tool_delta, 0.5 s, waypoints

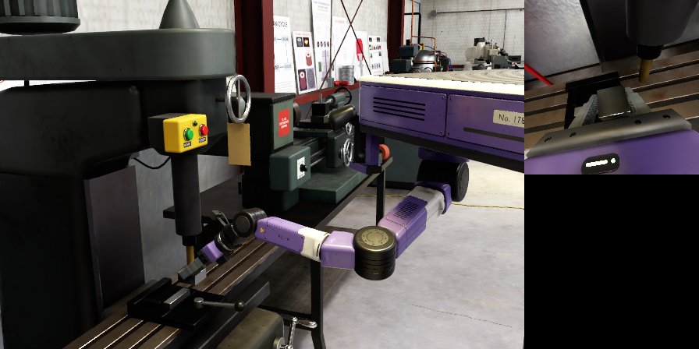R -223 618 1424, -69 65 33, 42 0 91, 59. Camera 720, -1 23 97, 100 3 0

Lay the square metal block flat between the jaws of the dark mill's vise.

R528448542501500500490
